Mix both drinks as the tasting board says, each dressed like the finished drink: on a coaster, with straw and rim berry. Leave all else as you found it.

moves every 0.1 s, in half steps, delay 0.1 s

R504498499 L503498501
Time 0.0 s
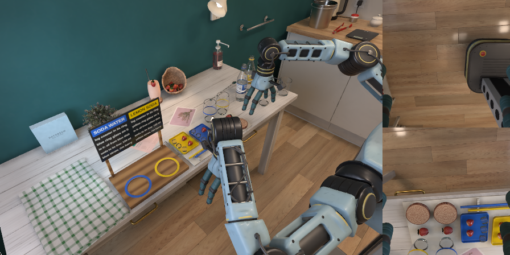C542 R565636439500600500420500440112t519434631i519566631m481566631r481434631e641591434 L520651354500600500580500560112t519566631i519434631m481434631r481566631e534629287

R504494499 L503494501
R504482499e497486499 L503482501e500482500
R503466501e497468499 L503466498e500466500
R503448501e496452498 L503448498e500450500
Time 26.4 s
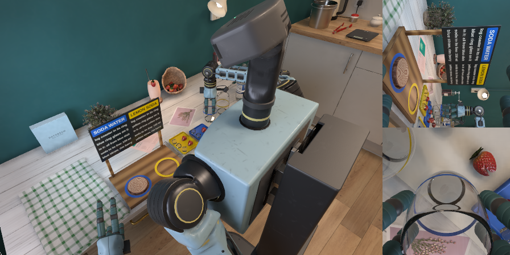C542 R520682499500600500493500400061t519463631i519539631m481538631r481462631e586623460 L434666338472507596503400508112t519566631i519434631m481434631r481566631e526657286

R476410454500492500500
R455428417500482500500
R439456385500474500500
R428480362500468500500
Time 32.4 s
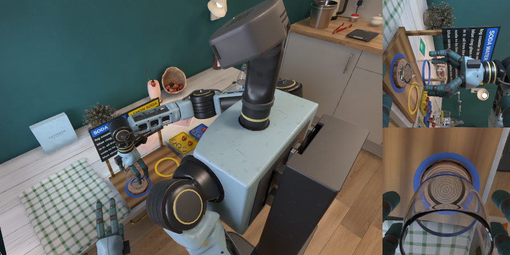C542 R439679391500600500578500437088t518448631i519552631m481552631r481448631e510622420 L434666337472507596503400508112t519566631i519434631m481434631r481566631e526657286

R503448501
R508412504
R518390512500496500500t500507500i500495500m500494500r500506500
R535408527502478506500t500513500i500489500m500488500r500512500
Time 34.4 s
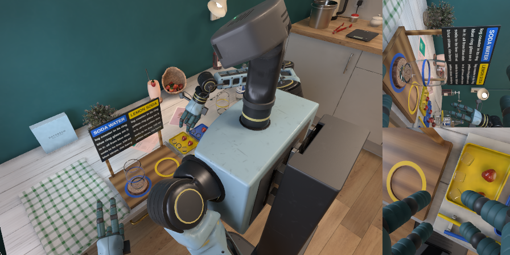C542 R494669449456589489532527591029t519478631i519522631m481522631r481477631e594615460 L434666337472507596503400508112t519566631i519434631m481434631r481566631e526657286

R561556604531424532500
R559554600532428529500
R553550592531432527500
R543540575526440524500
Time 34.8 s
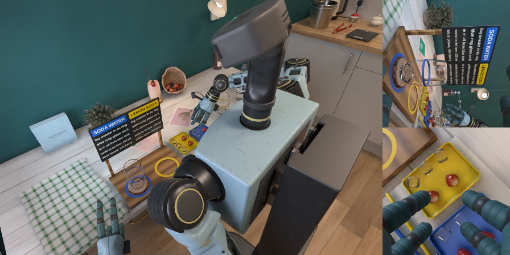C542 R503677464448584484492514599029t519477631i519523631m481523631r481477631e603612456 L434665337472507596503400508112t519566631i519434631m481434631r481566631e526657286

R533532555521450520500
R522534536513468513500
R513538523
R507530510
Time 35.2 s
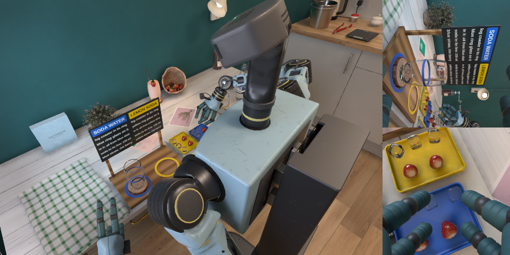C542 R508684474444580478465501594029t519477631i519523631m481523631r481477631e604613455 L434665337472507596503400508112t519566631i519434631m481434631r481566631e526657286

R502516503
hold
hold
R501498497
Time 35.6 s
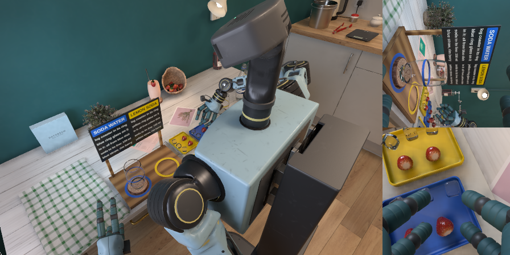C542 R509687475444580478464501593029t519477631i519523631m481523631r481477631e603615455 L434665337472507596503400508112t519566631i519434631m481434631r481566631e526657286

hold
hold
R498498497
hold
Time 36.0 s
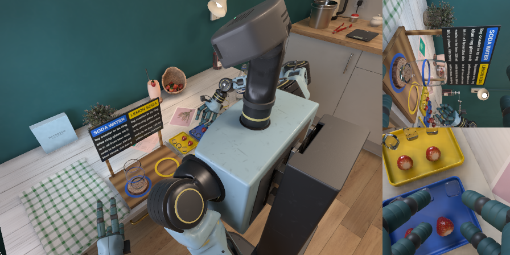C542 R509687475444580478464501593029t519477631i519523631m481523631r481477631e603615455 L434665337472507596503400508112t519566631i519434631m481434631r481566631e526657286

hold
hold
R499514496
R499530496
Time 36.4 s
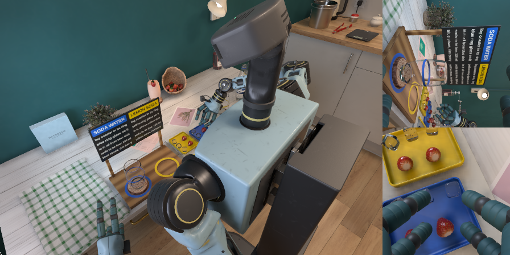C542 R508687475444580478464500593029t519477631i519523631m481523631r481477631e603615455 L434665337472507596503400508112t519566631i519434631m481434631r481566631e526657286

R499542496
R499544496
R501538497
R501532497
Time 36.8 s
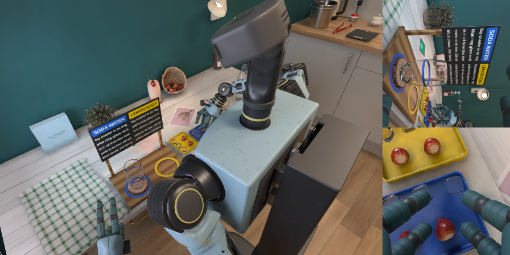C542 R508694474444580478464501593029t519477631i519523631m481523631r481477631e602617456 L434665337472507596503400508112t519566631i519434631m481434631r481566631e526657286

R501520497
hold
hold
Rt500506500i500495500m500495500r500505500
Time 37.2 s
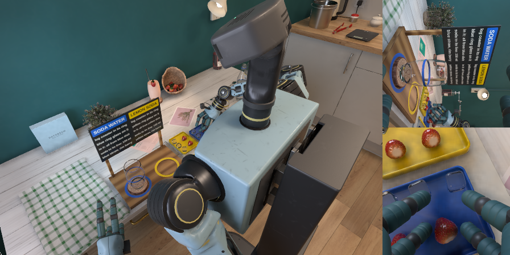C542 R508697474444580478464501593029t519477631i519523631m481523631r481477631e600619456 L434665337472507596503400508112t519566631i519434631m481434631r481566631e526657286

hold
Rt500506500i500494500m500495500r500505500
Rt500504500i500495500m500495500r500505500
Rt500503498i500496498m500495498r500505498
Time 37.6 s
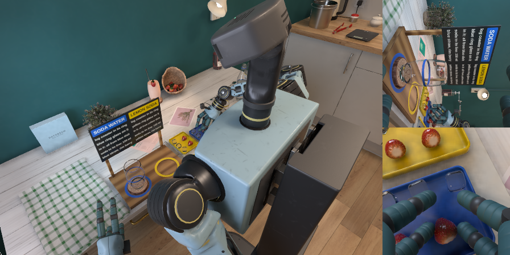C542 R508697474444580478464501593018t519484631i519518631m481519631r481481631e600619456 L434665337472507596503400508112t519566631i519434631m481434631r481566631e526657286

Rt500505497i500492496m500490496r500510496
Rt499500500i500499500m500496499r500504499
Rt500499501m500496500r500505500
Rm500496500
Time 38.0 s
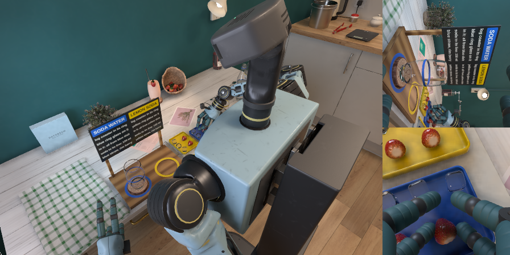C542 R508697474444580478464501593010t518487630i519513630m481518631r481482631e600619456 L434665337472507596503400508112t519566631i519434631m481434631r481566631e526657286

Rm500495500r500506500
Rm500494499r500507499
hold
R501496497m500493498r500507498
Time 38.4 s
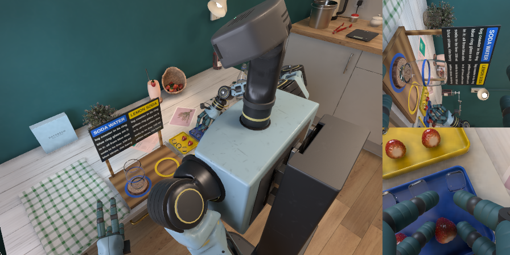C542 R508697474444580478464501593013t519486631i519515631m481518632r481482632e600619456 L434665337472507596503400508112t519566631i519434631m481434631r481566631e526657286

R501476497m500492498r500508497
R494454492
R476432468m500491497r500509497
R451424439500498500500r500509497
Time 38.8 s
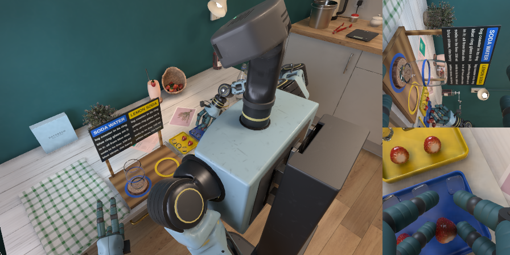C542 R508693474444580478464500593013t519486631i519515631m481518632r481483632e601618456 L434665337472507596503400508112t519566631i519434631m481434631r481566631e526657286

R428426409500496500500m500490496
R411436391r500510496e465502516
R404444379500496500500m500489496
R401446376500496500500r500511496
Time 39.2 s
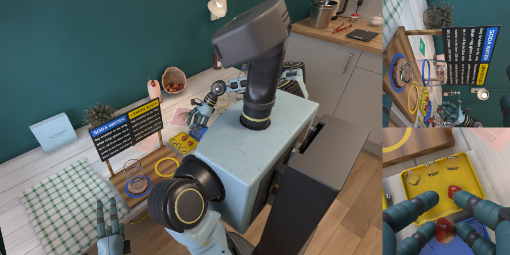C542 R495681459444580478463500593013t519486631i519515631m481517632r481483632e600616457 L434665337472507596503400508112t519566631i519434631m481434631r481566631e526657286

R401448376500496500500m500489496r500511496
R401448376499496503500m500488496
R401448376499496503500r500512495
R401446376499496503500
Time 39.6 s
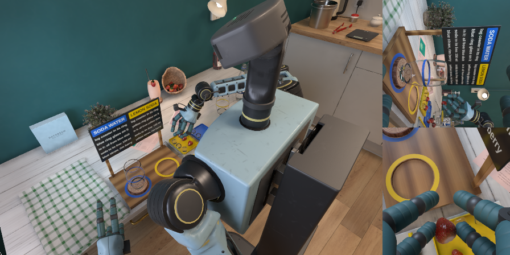C542 R478672437445580476460500592013t519486631i519515631m481517632r481483632e586620461 L434666337472507596503400508112t519566631i519434631m481434631r481566631e526657286

R401446376500496500500m500487495r500513495
R403448375500496500500e360506489
R404448377500496500500m500486495r500513495
R405448378499496503500r500514495
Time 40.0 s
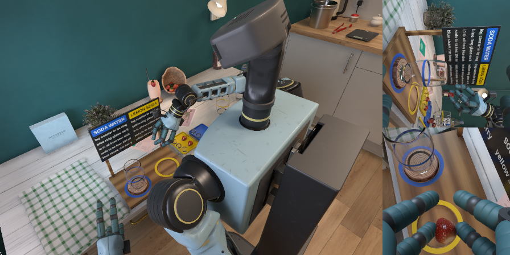C542 R458662414446580475458500591013t519486631i519515631m481517631r481483631e557624460 L434666337472507596503400508112t519566631i519434631m481434631r481566631e526657286

R408456386m500486495
R413468397m500485495r500515495
R421492416500498500500
R432516435r500515494
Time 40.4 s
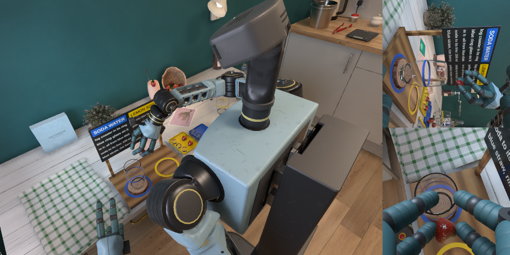C542 R444656397446580474457500590013t519486631i519515631m481517632r481483632e540623454 L434666337472507596503400508112t519566631i519434631m481434631r481566631e526657286

R453532459m500485494r500516494
R474538479499500503500m500484494
R493528493
R500516500r500517493
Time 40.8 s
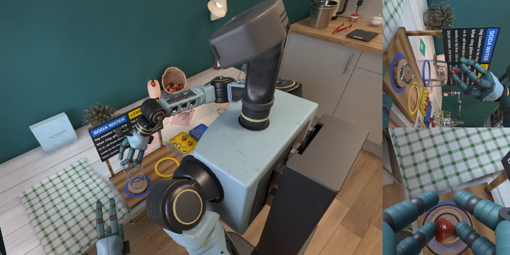C542 R436662389446580474456500590013t519486631i519515631m481516632r481483632e529624446 L434666337472507596503400508112t519566631i519434631m481434631r481566631e526657286

Rm500483494
Rr500518493
Rm500483493
hold
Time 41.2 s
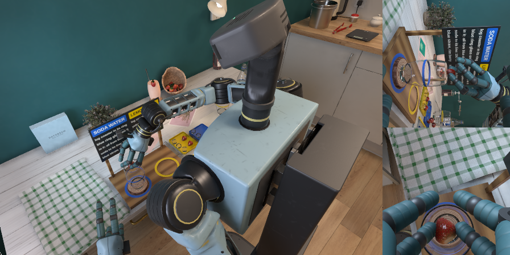C542 R436663390446580474456500590013t519486631i519515631m481516632r481483632e529625446 L434666337472507596503400508112t519566631i519434631m481434631r481566631e526657286

Rm500482493r500519492
R504498502
hold
R504498502r500520492
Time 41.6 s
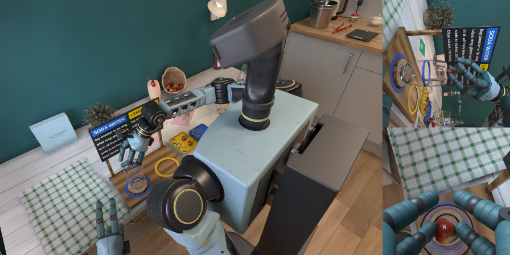C542 R436663390446580474456500590013t519486631i519515631m481516632r481483632e530625446 L434666337472507596503400508112t519566631i519434631m481434631r481566631e526657286

Rm500482492
Rm500481492
Rr500521491
hold
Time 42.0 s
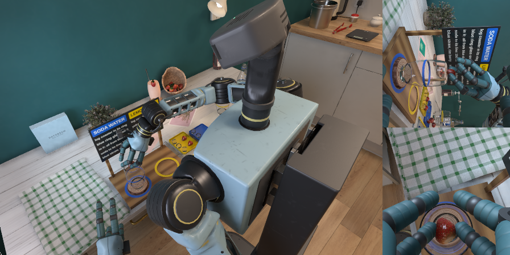C542 R436663390446580474456500590013t519486631i519515631m481516632r481483632e530625446 L434666337472507596503400508112t519566631i519434631m481434631r481566631e526657286

Rt500487500i500512500m500494494r500508494
Rm500496494r500506494
Rt500490500m500497495r500504495
Ri500505500m500498497r500502497
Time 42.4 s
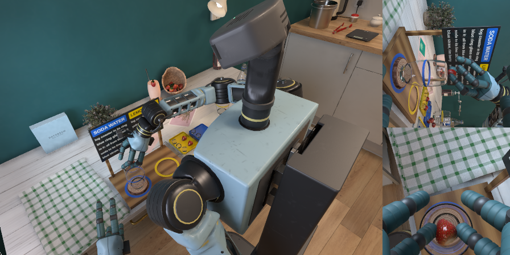C542 R436663390446580474456500590033t519475631i519524631m481518629r481483629e530625446 L434666337472507596503400508112t519566631i519434631m481434631r481566631e526657286

Rm500500499r500500498
Rm500501500r500499499
R507488503m500503501r500498500
R513468508m500504501r500496501
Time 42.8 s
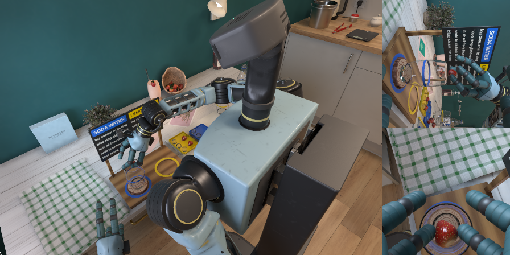C542 R436662390446580474456500590037t519473631i519527631m481520628r481481628e530625446 L434666337472507596503400508112t519566631i519434631m481434631r481566631e526657286

R534456528t500501500i500497500m500502502r500497503
R564460556501500497500t500505499i500492498m500497501r500502501
R591476584t500504500i500497500m500501502r500498502
R611492603502500496500t500503500i500496500m500499501r500501501
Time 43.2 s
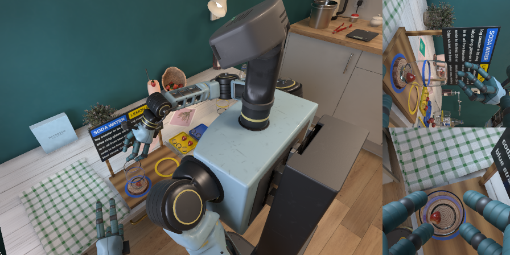C542 R443656396446580474456500590031t519476630i519523630m481520630r481480629e534622450 L434666337472507596503400508112t519566631i519434631m481434631r481566631e526657286

R619510611501500494500t500499501i500501501m500502502r500497502
R620524612503500493500t500500501m500502501r500498501
R617538609503500493500
R617548609503498493500
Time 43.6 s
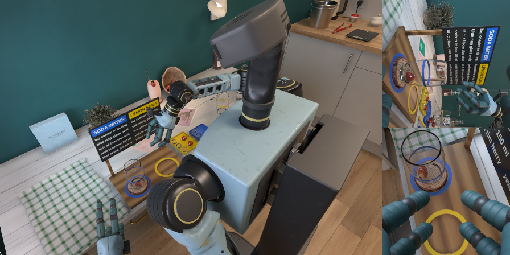C542 R462658415448582475457500590030t519477631i519522631m481522631r481478631e556621460 L434666337472507596503400508112t519566631i519434631m481434631r481566631e526657285

R616554607503498493500
R616556607503500493500
R616556607503500493500
R616556607503500493500
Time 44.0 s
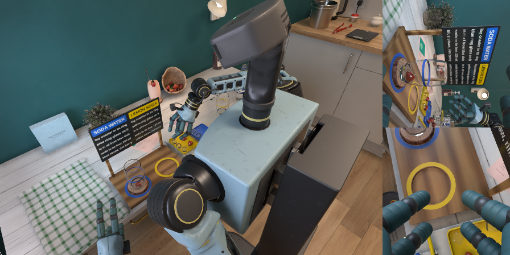C542 R482667433450583476456500590029t519477632i519523631m481523631r481477631e581619462 L434666337472507596503400508112t519566631i519434631m481434631r481566631e526657285

R615554608503500493500
R615554608503500493500
R610552605503500493500
R604550596
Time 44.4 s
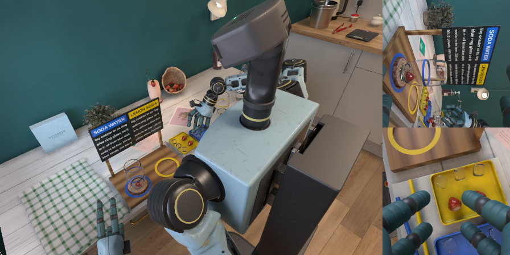C542 R502677452453585477456500590029t519477632i519523631m481523631r481477631e600614457 L434665337472507596503400508112t519566631i519434631m481434631r481566631e526657286

R582548578504500495500
R554548551
R528540524
R511524509
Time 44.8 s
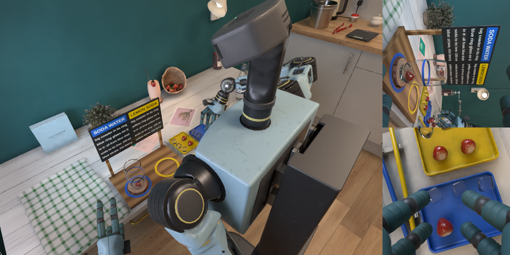C542 R515685465455586478456500590029t519477632i519523631m481523631r481477631e607610454 L434665337472507596503400508112t519566631i519434631m481434631r481566631e526657286

hold
hold
hold
hold
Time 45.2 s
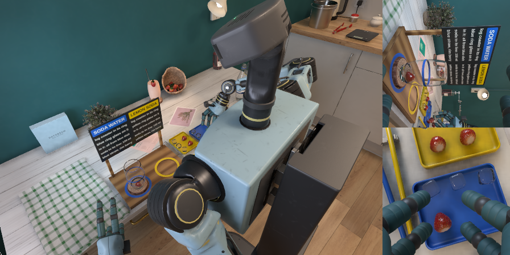C542 R516688466455587478456500590029t519477632i519523631m481523631r481477631e607611454 L434665337472507596503400508112t519566631i519434631m481434631r481566631e526657286

hold
R498498497
R497498495
hold
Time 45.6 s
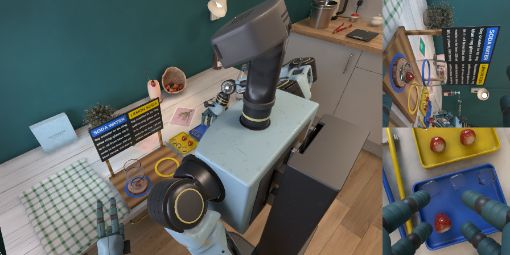C542 R516687466455587478456500590029t519477632i519523631m481523631r481477631e607611454 L434665337472507596503400508112t519566631i519434631m481434631r481566631e526657286

hold
hold
R501500497500508500500
R501502497500514500500
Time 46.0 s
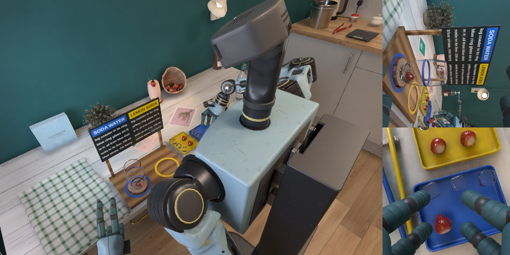C542 R516687465455587478456500590029t519477632i519523631m481523631r481477631e607611454 L434665337472507596503400508112t519566631i519434631m481434631r481566631e526657286

R502504499500526500500
R502504499500534500500
R502506499500542500500
R501508497501546502500
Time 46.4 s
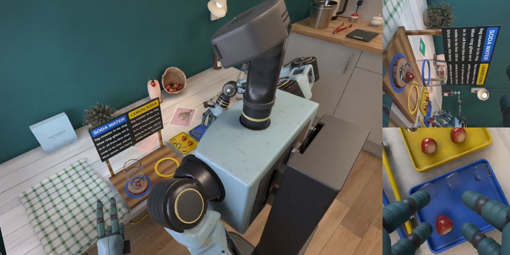C542 R516688466453587485471500596029t519477632i519523631m481523631r481477631e609610453 L434665337472507596503400508112t519566631i519434631m481434631r481566631e526657286

R501510497501544502500
R501514497501538502500
R501526497498524501500
R499538498
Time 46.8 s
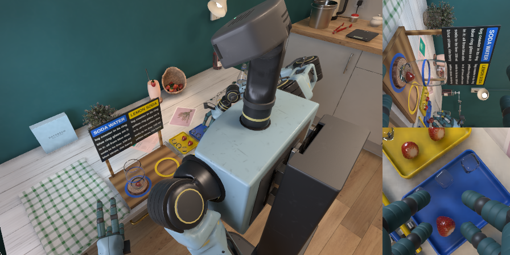C542 R516690466450587498495500600029t519477632i519523631m481523631r481477631e610609452 L434665337472507596503400508112t519566631i519434631m481434631r481566631e526657286

R500540500
R500536500t500506500i500495500m500495500r500505500
R502522499502500499500
Rt500506499i500495500m500495500r500505500
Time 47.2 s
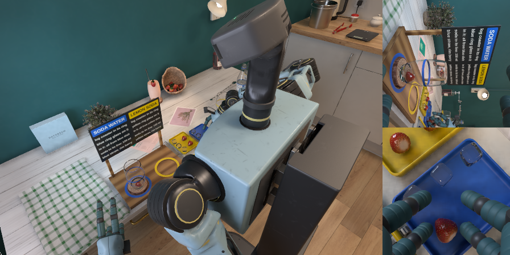C542 R516697466450586498498501600025t519480632i519521631m481521631r481479631e609612453 L434665337472507596503400508112t519566631i519434631m481434631r481566631e526657286

Rt500504499i500495500m500495500r500502500
R501500497t500504498i500496498m500495498r500505498
Rt500506498i500492497m500490496r500510497
Rt500507497i500489495m500487494r500513495
